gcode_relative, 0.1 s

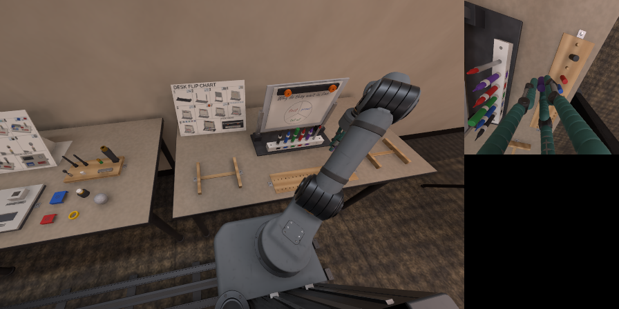R 429 -430 131, 2 0 -100, -50 -86 -1, 18. Base. Camera 14 157 734, 60 -11 -79, -17 -98 0

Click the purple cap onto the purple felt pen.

G91 G1 X18.7 Y6.7 Z8.9 A0.0 B0.0 C0.0 S0.1
